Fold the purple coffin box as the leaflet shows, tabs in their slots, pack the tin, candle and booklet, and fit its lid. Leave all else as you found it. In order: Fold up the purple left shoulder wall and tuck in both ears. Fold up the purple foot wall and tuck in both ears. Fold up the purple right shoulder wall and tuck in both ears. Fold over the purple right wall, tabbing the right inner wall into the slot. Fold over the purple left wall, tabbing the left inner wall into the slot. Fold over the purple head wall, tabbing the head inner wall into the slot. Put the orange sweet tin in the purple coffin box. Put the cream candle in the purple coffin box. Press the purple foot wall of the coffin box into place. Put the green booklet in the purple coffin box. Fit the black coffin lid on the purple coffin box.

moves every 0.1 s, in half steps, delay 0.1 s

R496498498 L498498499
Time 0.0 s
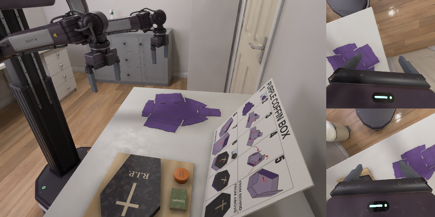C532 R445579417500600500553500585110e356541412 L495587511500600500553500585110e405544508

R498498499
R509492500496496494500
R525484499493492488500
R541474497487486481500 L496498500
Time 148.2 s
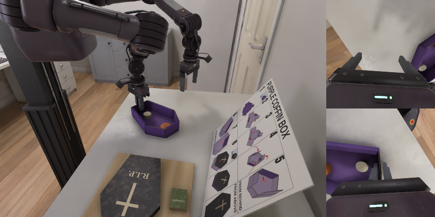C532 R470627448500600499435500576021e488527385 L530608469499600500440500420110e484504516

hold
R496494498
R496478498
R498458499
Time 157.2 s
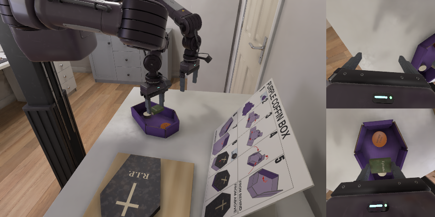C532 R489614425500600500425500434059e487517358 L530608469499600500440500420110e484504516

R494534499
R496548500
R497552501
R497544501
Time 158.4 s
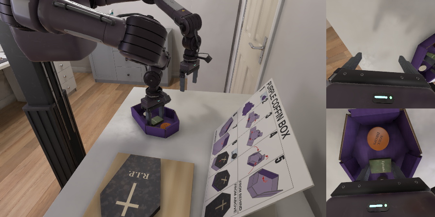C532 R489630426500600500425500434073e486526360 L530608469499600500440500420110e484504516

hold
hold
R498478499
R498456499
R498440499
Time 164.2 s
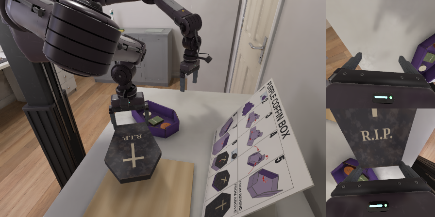C532 R465612400500600500403500476107e472518331 L530608469499600500440500420110e484504516

R444498600500458500500e587492634
R446498596500460500500e570488642
R446496590499462502500e550484643
R453496582500466500500e531482630
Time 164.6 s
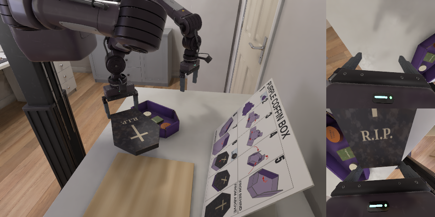C532 R453611421500600500415500447107e488516363 L530608469499600500440500420110e484504516

R462498562500474500500e513496595
R474498541500482500500e504502557
R487498518
R496498503
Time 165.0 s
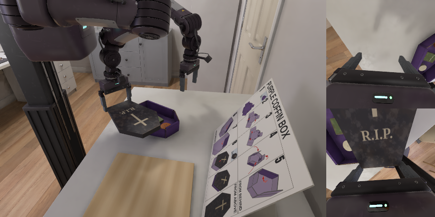C532 R448611431500600500423500436107e490515379 L530608469499600500440500420110e484504516

hold
hold
hold
hold
hold
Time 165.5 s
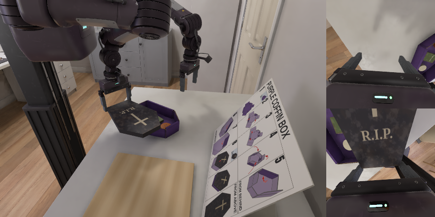C532 R448611431500600500423500436107e490515378 L530608469499600500440500420110e484504516

hold
R497500496
hold
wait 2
R514502518497498496500e503484521
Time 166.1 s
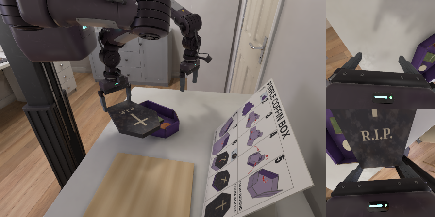C532 R448611431500600500423500436107e490516378 L530608469499600500440500420110e484504516

R531504537495498496500e501470545
R542506551494500495500e497478554
R548508558493500492500e496488556
R548508558493498492500
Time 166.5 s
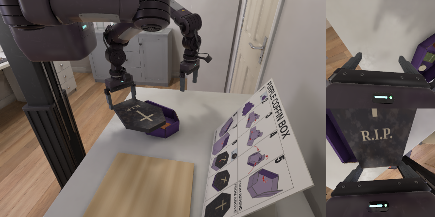C532 R455613439503600496424500435107e490511390 L530608469499600500440500420110e484504516

R547506555493498492500
R537506544494500493500
R524506529498500495500
R512514512
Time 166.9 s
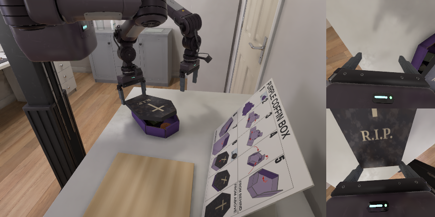C532 R465615451507599491424500435107e488512400 L530608469499600500440500420110e484504516

R502522501
R499524497
R503520495
R505514489502500501500
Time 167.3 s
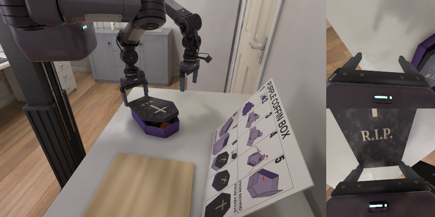C532 R466619452508599491424500435107e488514400 L530608469499600500440500420110e484504516

R509506486e507512470
R510502483502500501500
R510500483502500501500
R508500488503500504500
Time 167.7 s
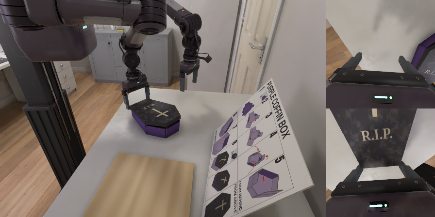C532 R469621449507599493424501435107e489516395 L530608469499600500440500420110e484504516

R503498493505500504500
R502498496506500505500
R499500497508500506500
R499502497508500506500
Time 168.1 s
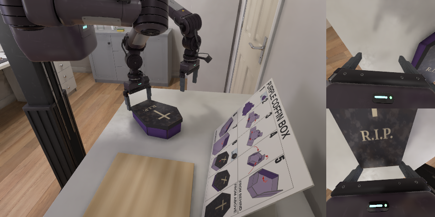C532 R470621448504600496424500435108e489516391 L530608469499600500440500420110e484504516

R499502497506500505510
hold
hold
hold
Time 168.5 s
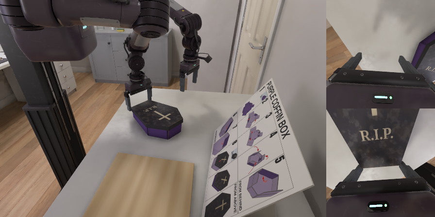C532 R470621448500600500424500435109e490516387 L530608469499600500440500420110e484504516

hold
hold
hold
hold
R493498506
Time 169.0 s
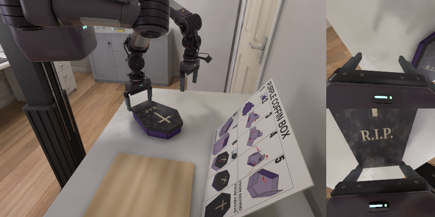C532 R470622448500600500424500435110e490516387 L530608469499600500440500420110e484504516

R486498511
R487492509
R493482506
R506462492
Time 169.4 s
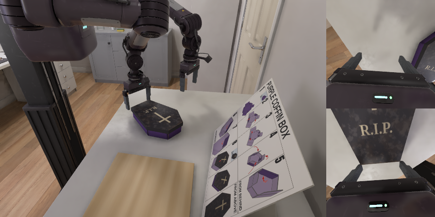C532 R468620450500600500424500435110e490517389 L530608469499600500440500420110e484504516

R522446473
R544464444
R564490422
R571502414e495478412
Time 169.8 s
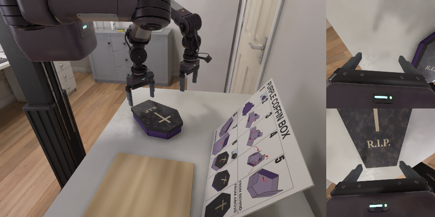C532 R477613439500600500424500435110e491509375 L530608469499600500440500420110e484504516

R570504418e490476418
R560504429e489480435
R544504444e489492453
R523514469
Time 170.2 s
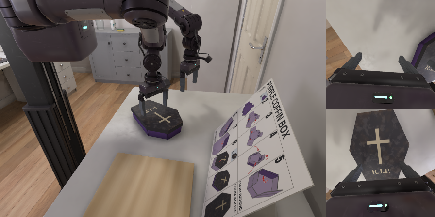C532 R491614423500600500424500435110e488505360 L530607469499600500440500420110e484504516

R506524492
R500522500
R497516501
R497508501
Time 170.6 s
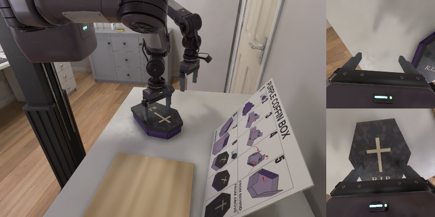C532 R492618422500600500424500435110e488508360 L530607469499600500440500420110e484504516

R497508501500498500500
hold
hold
hold
R498480499
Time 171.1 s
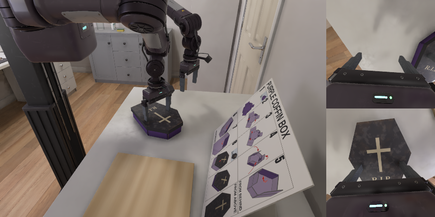C532 R492618422500600500424500435110e488508360 L530608469499600500440500420110e484504516

R499452493
R500432471
R497426450e476448442
R496432438
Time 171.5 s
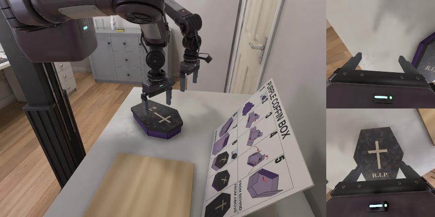C532 R492605416500600500425500434110e485499351 L530607469499600500440500420110e484504516

R499446437
R501462452
R502474468
R499486484
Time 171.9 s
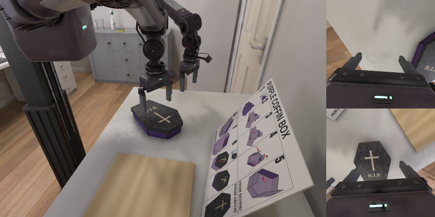C532 R492595405500600501425501434110e478494340 L530607468499600500440500420110e484504516

R497496496
hold
hold
hold
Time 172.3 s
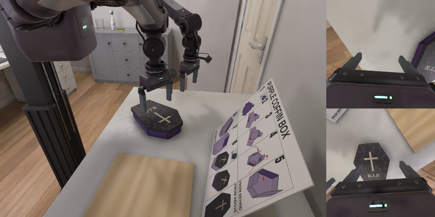C532 R492595404500600500425500434110e477494339 L530608469499600500440500420110e484504516

hold
hold
hold
hold
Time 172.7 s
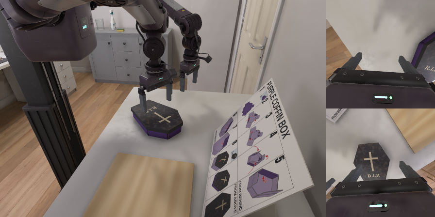C532 R492595404500600500425500434110e477494339 L530607469499600500440500420110e484504516

hold
hold
hold
hold
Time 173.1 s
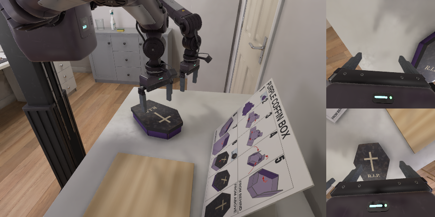C532 R492595404500600500425500434110e477494339 L530607469499600500440500420110e484504516

done
